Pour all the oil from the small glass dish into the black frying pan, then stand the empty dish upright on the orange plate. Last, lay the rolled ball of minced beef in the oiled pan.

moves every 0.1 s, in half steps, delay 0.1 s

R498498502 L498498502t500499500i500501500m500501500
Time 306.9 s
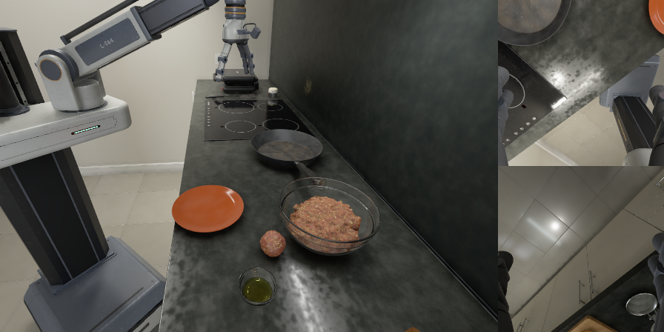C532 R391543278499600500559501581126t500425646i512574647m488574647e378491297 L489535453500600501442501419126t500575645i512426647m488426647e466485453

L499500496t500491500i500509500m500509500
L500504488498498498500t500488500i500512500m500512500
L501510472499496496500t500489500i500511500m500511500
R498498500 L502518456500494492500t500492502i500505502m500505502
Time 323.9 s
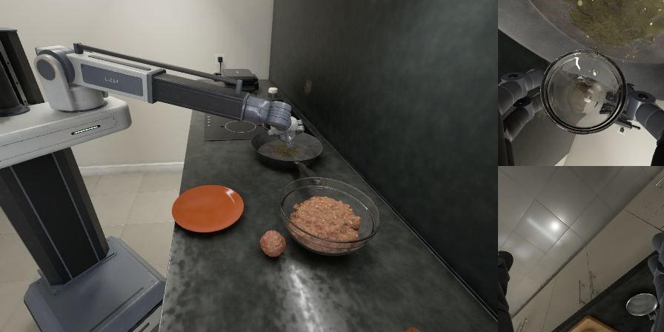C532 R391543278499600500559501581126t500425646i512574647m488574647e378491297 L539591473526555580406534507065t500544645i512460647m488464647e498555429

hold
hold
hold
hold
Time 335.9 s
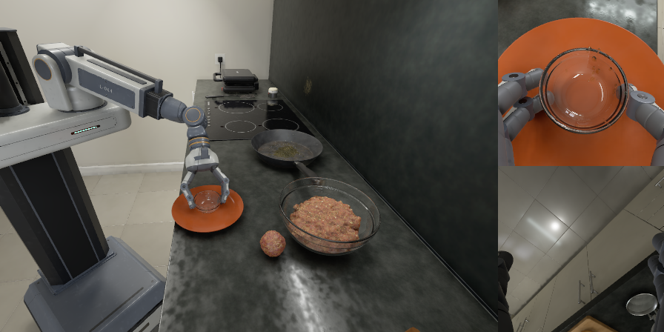C532 R391543278499600500559501581126t500425646i512574647m488574647e378491297 L475606382522570433405500469063t500543645i512461647m488465646e438557430

hold
hold
hold
hold
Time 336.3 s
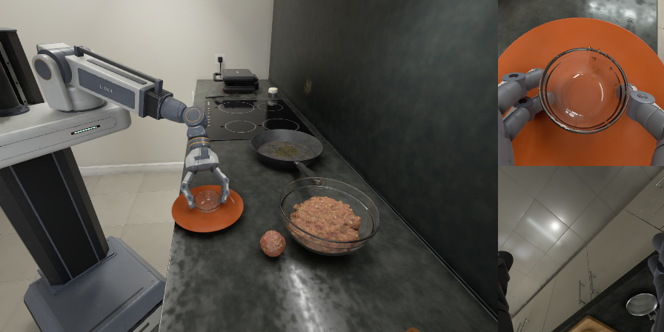C532 R391543278499600500559501581126t500425646i512574647m488574647e378491297 L475606382522570433405500469063t500543645i512461647m488465646e438557430

hold
hold
hold
hold
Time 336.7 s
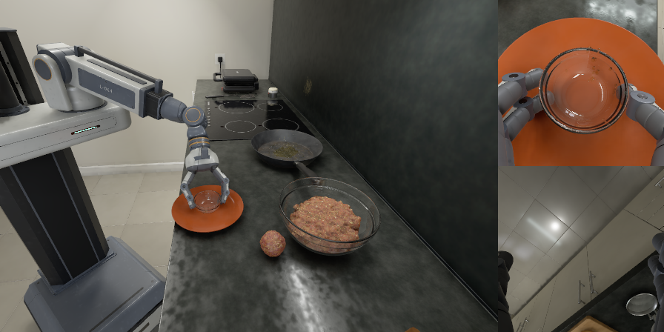C532 R391543278499600500559501581126t500425646i512574647m488574647e378491297 L475606382522570433405500469063t500543645i512461647m488466646e438557430

Lt500491499i500507499m500505499
Lt500499500i500501500m500501500
Lt500501500i500499500m500499500
Lt500503500i500498500m500498500
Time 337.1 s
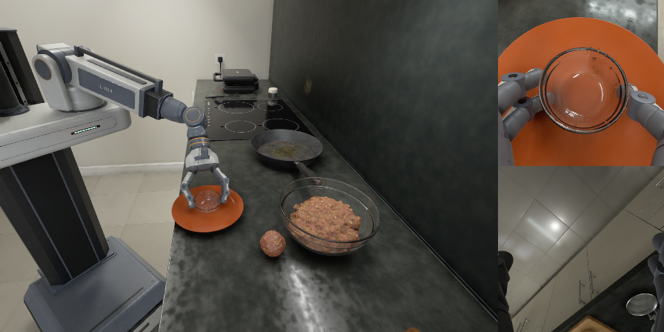C532 R391543278499600500559501581126t500425646i512574647m488574647e378491297 L475607382522571433405500469066t500545645i512459647m488465646e438557430

Lt500504500i500496500m500496500
Lt500506500i500494500m500490500
Lt500510500i500489500m500480500
Lt500506500m500478500
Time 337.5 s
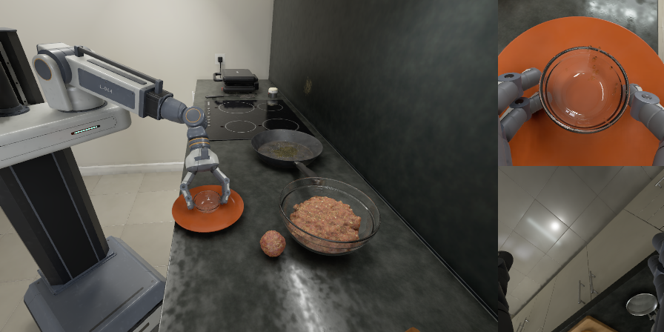C532 R391543278499600500559501581126t500425646i512574647m488574647e378491297 L475607382522571433405500469079t500551645i512453647m488457646e438557430

Lm500481499
Lm500488499
hold
Lm500504501
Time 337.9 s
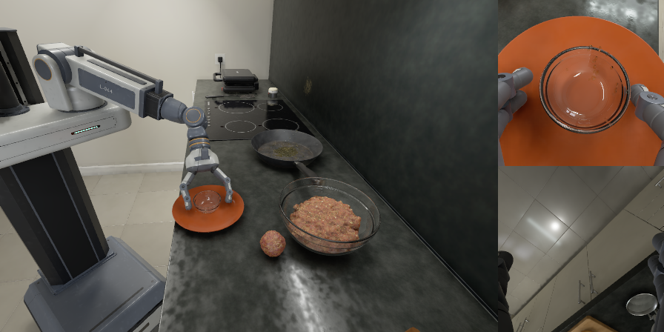C532 R391543278499600500559501581126t500425646i512574647m488574647e378491297 L475607382522571433405500469094t500554645i512448647m488438646e438557430

Lm500508501
L500498502m500508501
Lm500507501
Lm500506500
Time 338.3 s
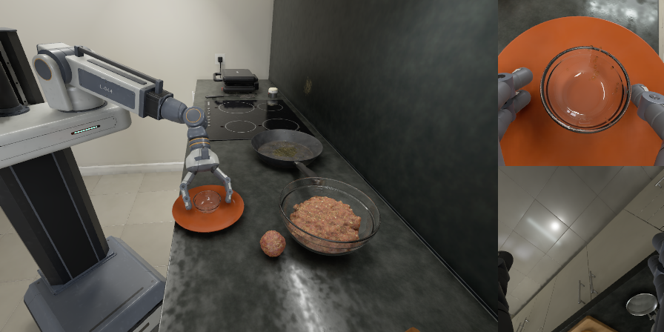C532 R391543278499600500559501581126t500425646i512574647m488574647e378491297 L475607382522571433405500469091t500554645i512448647m488444646e438557430

Lm500506500
hold
hold
Lm500503501
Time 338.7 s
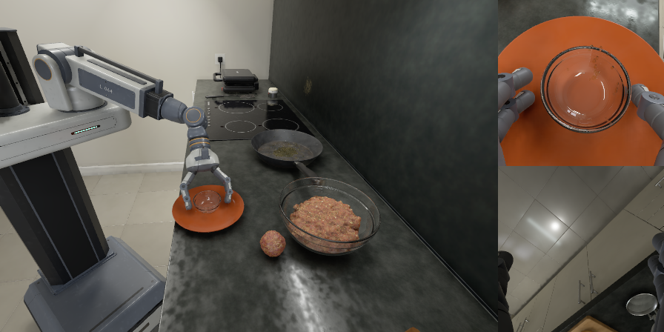C532 R391543278499600500559501581126t500425646i512574647m488574647e378491297 L475607382522571433405501469089t500554645i512448647m488447646e438557430

L498492500
L498482500
L498466498m500499500
L500448498500498500500m500498500
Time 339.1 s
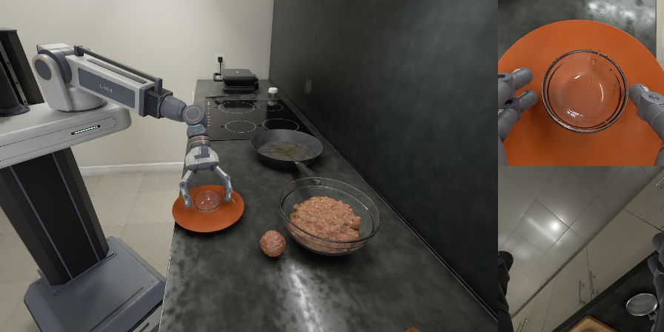C532 R391543278499600500559501581126t500425646i512574647m488574647e378491297 L475603382522571433405500469088t500554645i512448647m488450647e438554430

L510444488504486503500m500497500
L526454470507468503500
L537468456509456504500
L541482453509450506500
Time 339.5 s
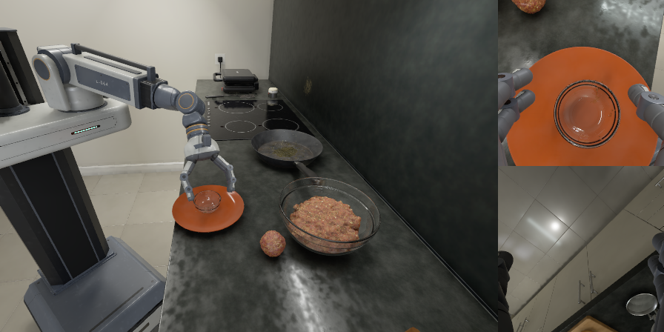C532 R391543278499600500559501581126t500425646i512574647m488574647e378491297 L480594376533575442413500450090t500554645i512447647m488447647e437545421

L544490451507448507500
L544494451507446507500
L546494452507446507500
L546494452506448509500
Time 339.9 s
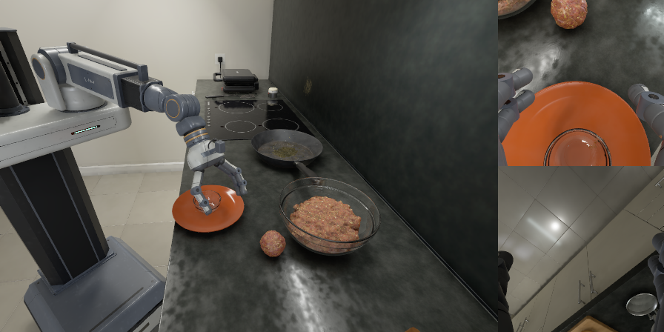C532 R391543278499600500559501581126t500425646i512574647m488574647e378491297 L491593366548580463439500421090t500554645i512447647m488447647e441542402

L546494452506448511500
L546492452506446509500
L546494452504446509500
L543494453502448511500
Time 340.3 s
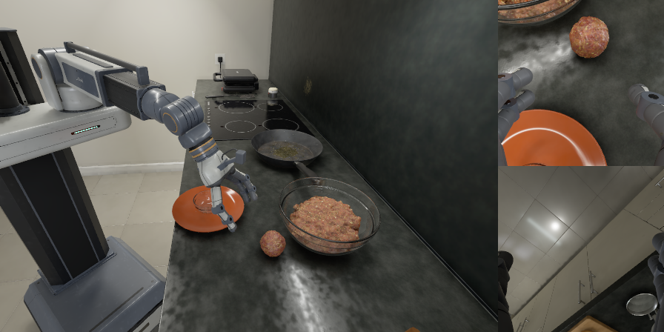C532 R391543278499600500559501581126t500425646i512574647m488574647e378491297 L501592356552585487475500403090t500554645i512447647m488447647e450539379

L540494459500454510500
L533494467500462508500
L523496476501474506500
L515496485499484504500
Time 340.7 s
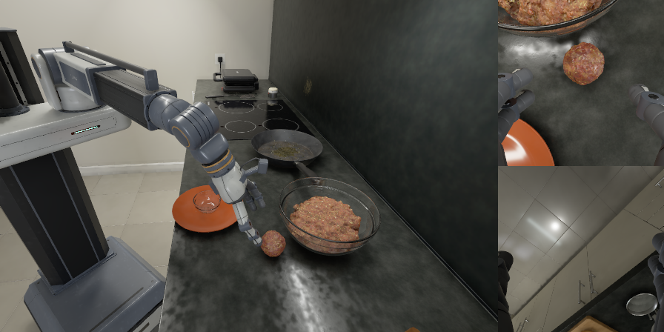C532 R391543278499600500559501581126t500425646i512574647m488574647e378491297 L509591348548588502503500400090t500554645i512447647m488447647e461537364

L507496493500490502500
hold
hold
hold
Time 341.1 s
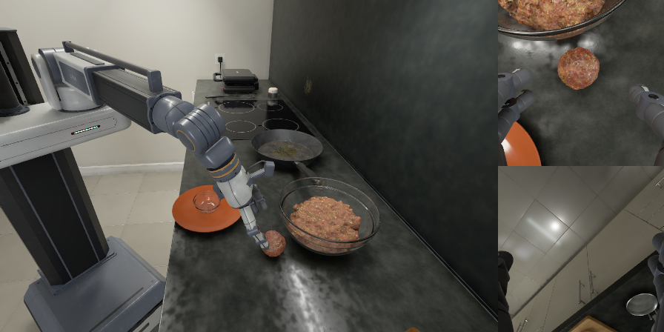C532 R391543278499600500559501581126t500425646i512574647m488574647e378491297 L510591347547588504508500400090t500554645i512447647m488447647e463537361

hold
hold
hold
hold
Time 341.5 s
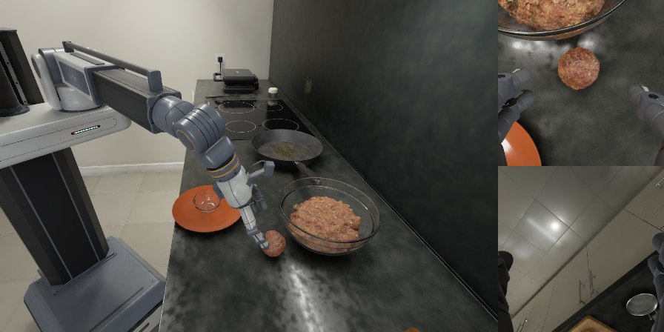C532 R391543278499600500559501581126t500425646i512574647m488574647e378491297 L510591347547588504508500400090t500554645i512447647m488447647e463537361

hold
hold
hold
hold
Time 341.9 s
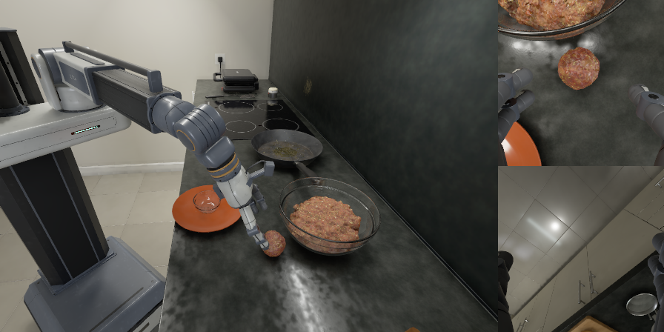C532 R391543278499600500559501581126t500425646i512574647m488574647e378491297 L510591347547588504508500400090t500554645i512447647m488447647e463537361

hold
L502502502t500497500i500502500m500502500
L506510503t500488500i500511500m500510500
L509520506t500488500i500512500m500511500
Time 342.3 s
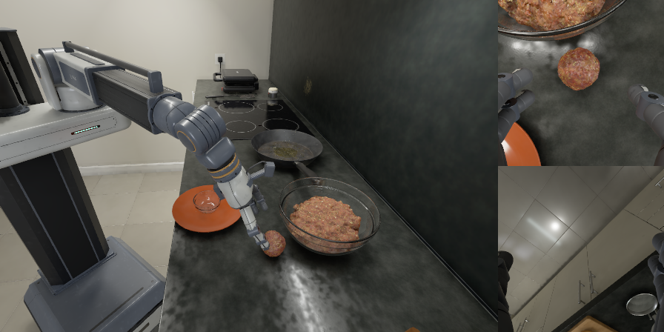C532 R391543278499600500559501581126t500425646i512574647m488574647e378491297 L511592347547588504508500400083t500550645i512450647m488450647e463538361

L513530507t500491500i500512500m500511500
L517540505t500495500i500512500m500511500
L522544504t500497500i500505500m500511500
L520542504t500496500i500505500m500505500
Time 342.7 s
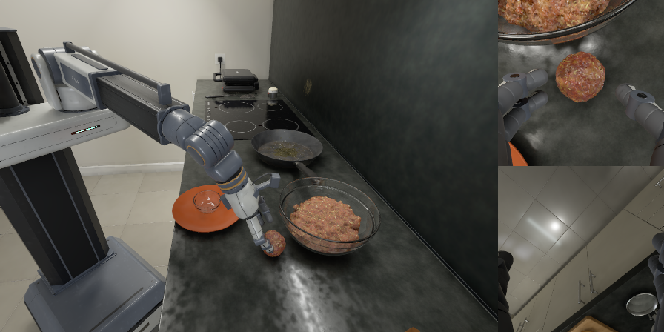C532 R391543278499600500559501581126t500425646i512574647m488574647e378491297 L515601348547588504508500400060t500541645i512464647m488463647e467546362

L516534503t500496500i500504500m500504500
L509524504t500495500
L506512503t500495500
L502504502t500498500m500502500
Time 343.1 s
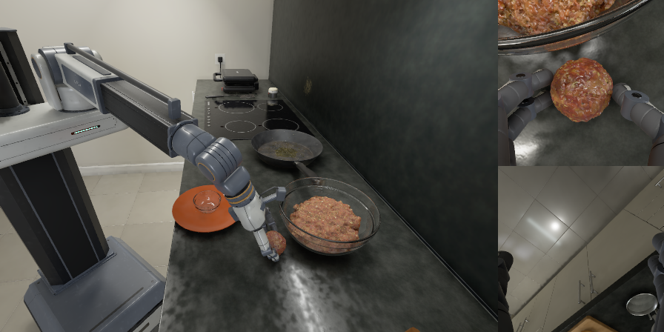C532 R391543278499600500559501581126t500425646i512574647m488574647e378491297 L517607348547588504508500400052t500536645i512467647m488467647e470551362

Lt500495499i500505499m500506499
Lt500492498i500508498m500508498
Lt500491498i500508498m500508498
Lt500493499i500506499m500506499
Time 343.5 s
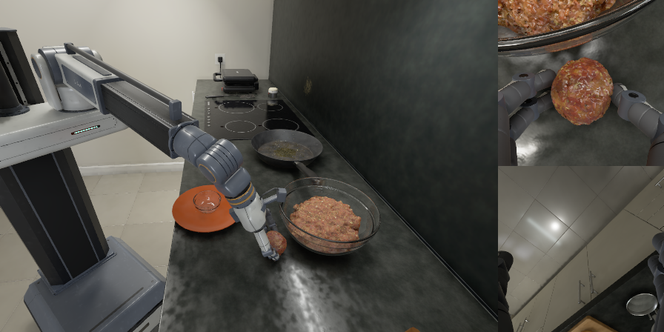C532 R391543278499600500559501581126t500425646i512574647m488574647e378491297 L518608348547588504508500400043t500532644i512472646m488472646e470551362

Lt500496500i500504500m500504500
Lt500498500i500502500m500502500
hold
Lt500499500i500502500
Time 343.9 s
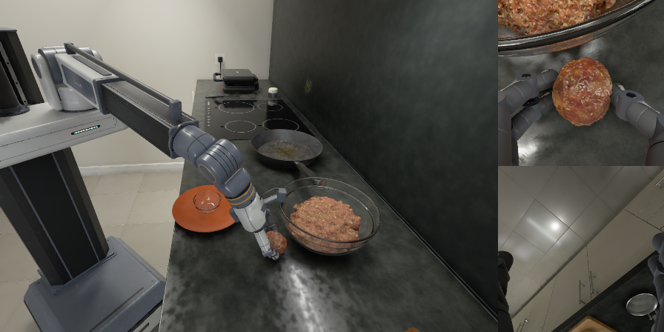C532 R391543278499600500559501581126t500425646i512574647m488574647e378491297 L518608348547588504508500400042t500531645i512472646m488472646e470551362

Li500501500m500501500
hold
Lt500499500
Li500501500
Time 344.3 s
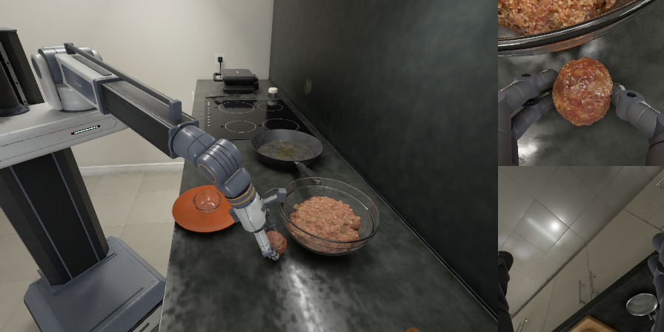C532 R391543278499600500559501581126t500425646i512574647m488574647e378491297 L518607348547588504508500400043t500532645i512472646m488472646e470551362

L500496502t500500501m500501500
L498490502
L496480501t500499500
L489468502
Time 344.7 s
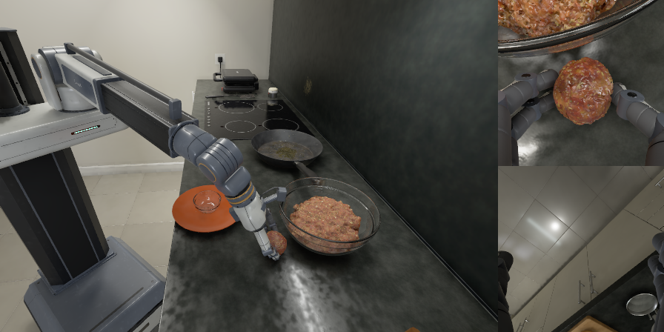C532 R391543278499600500559501581126t500425646i512574647m488574647e378491297 L517606348547588504508500400045t500534646i512472646m488472646e469550362

L483458503m500501500
L477448504
L475444503
L477448502
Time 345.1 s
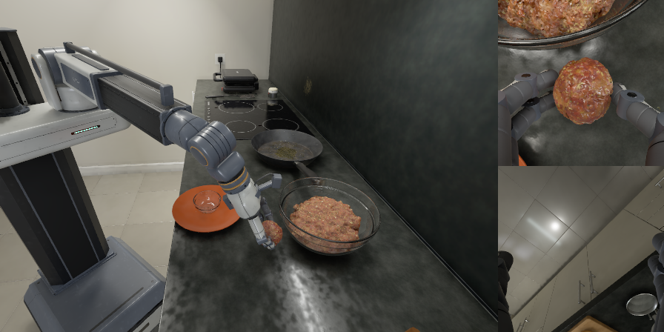C532 R391543278499600500559501581126t500425646i512574647m488574647e378491297 L513596349547588504508500400044t500533646i512472646m488472647e465541363

L481460503m500501500
L487470502
L491482502
L494490501
